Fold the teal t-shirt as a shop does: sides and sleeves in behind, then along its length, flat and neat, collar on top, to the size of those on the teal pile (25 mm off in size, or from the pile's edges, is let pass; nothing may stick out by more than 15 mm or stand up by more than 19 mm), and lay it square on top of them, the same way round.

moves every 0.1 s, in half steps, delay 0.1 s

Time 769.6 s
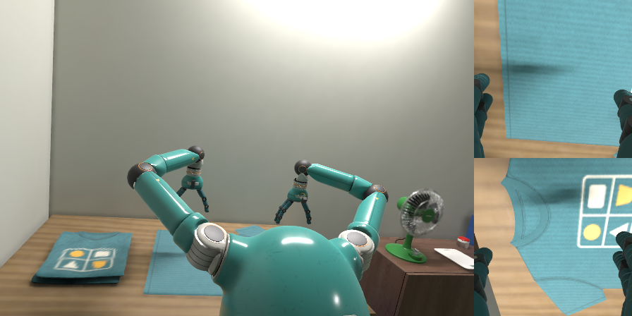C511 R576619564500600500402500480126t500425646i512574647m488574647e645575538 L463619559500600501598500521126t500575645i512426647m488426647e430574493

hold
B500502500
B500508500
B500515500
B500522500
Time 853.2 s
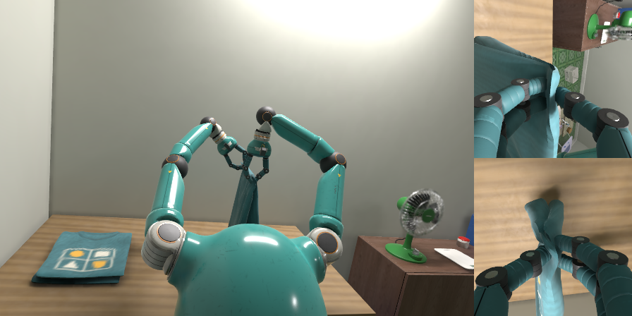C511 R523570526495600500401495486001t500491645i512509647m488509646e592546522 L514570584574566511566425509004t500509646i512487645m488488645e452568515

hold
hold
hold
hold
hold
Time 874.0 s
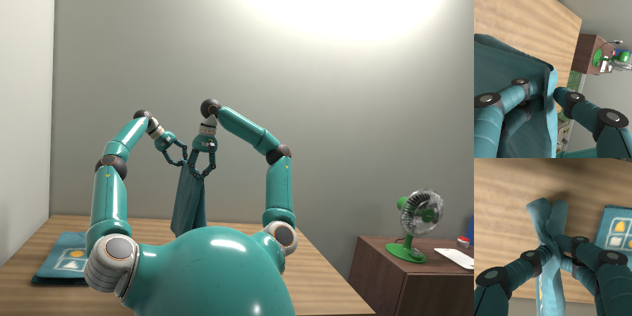C511 R472570510495600498409495458001t500491645i512508646m488509646e540546526 L447570562568566531560425528004t500509646i512487645m488488645e407569479

B499511518
B500504508
hold
hold
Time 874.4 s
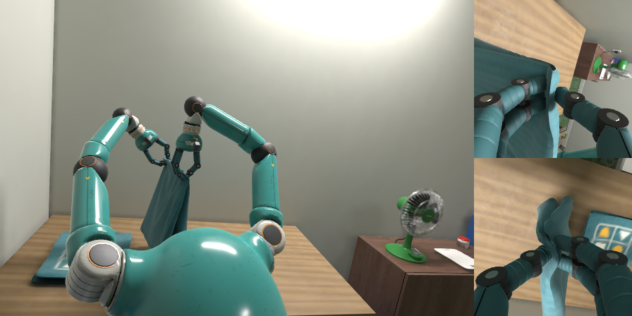C511 R462570504496600498412495452000t500491645i512508646m488509646e529546525 L434570555566566536558425532004t500509646i512487645m488488645e399569470

hold
hold
hold
hold
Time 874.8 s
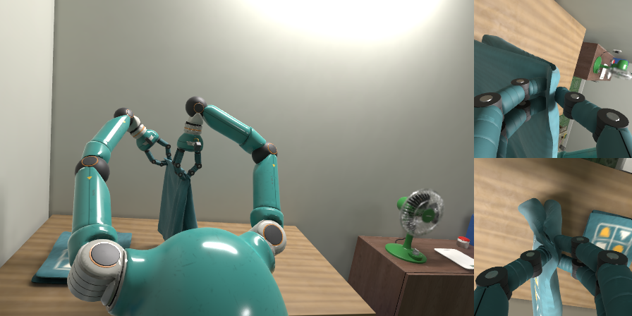C511 R463570505495600498412495453000t500491645i512508646m488509646e530546525 L435570556566566535558425532004t500509646i512487645m488488645e400568470

hold
hold
hold
hold
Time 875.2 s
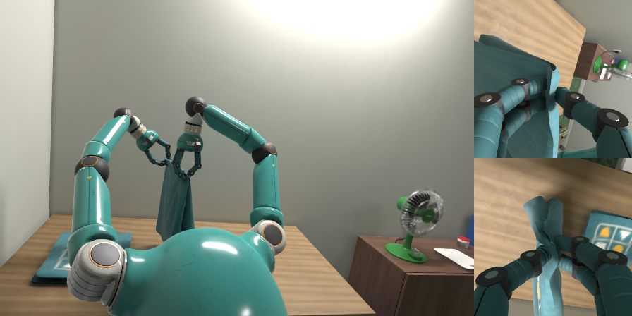C511 R463570505495600498412495453000t500491645i512508646m488509646e529546525 L435570556566566535558425532004t500509646i512487645m488488645e400568470

hold
hold
hold
hold
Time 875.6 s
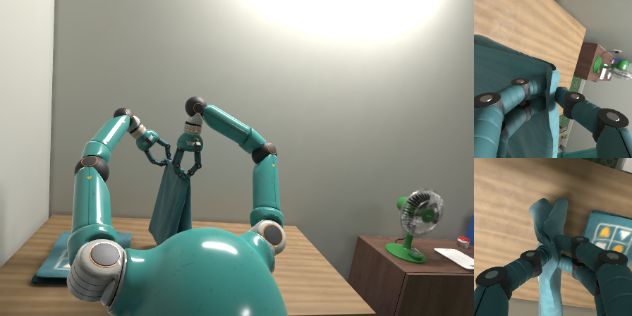C511 R463570505495600498412495453000t500491645i512508646m488509646e529546525 L435570556566566535558425532004t500509646i512487645m488488645e400568470

hold
hold
hold
hold
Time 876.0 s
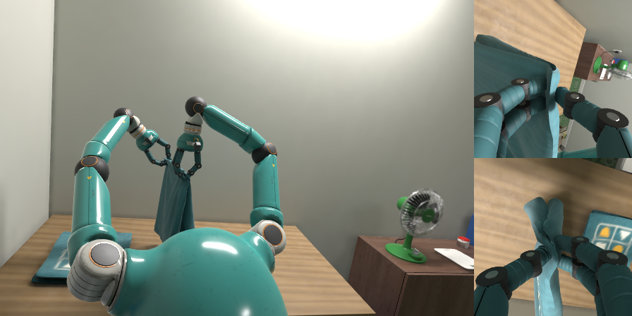C511 R463570505495600498412495453000t500491645i512508646m488509646e529546525 L435570556566566535558425532004t500509646i512487645m488488645e400568470

hold
hold
hold
hold
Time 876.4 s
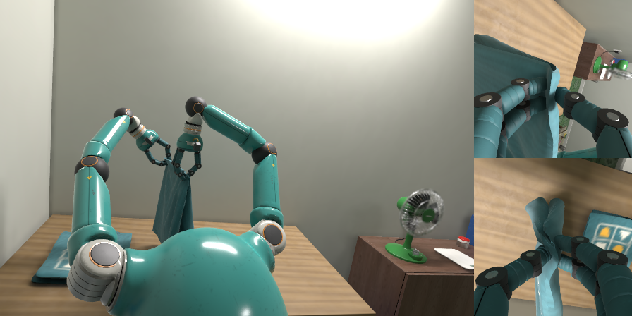C511 R463570505495600498412495453000t500491645i512508646m488509646e529546525 L435570556566566535558425532004t500509646i512487645m488488645e400568470

hold
hold
hold
hold
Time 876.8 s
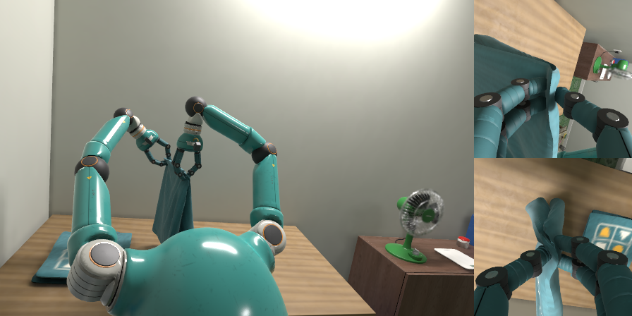C511 R463570505495600498412495453000t500491645i512508646m488509646e529546525 L435570556566566535558425532004t500509646i512487645m488488645e400568470

hold
hold
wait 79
R497500505500496500500 L490500501500496500500
R494500510498494499500 L481500501500494500500
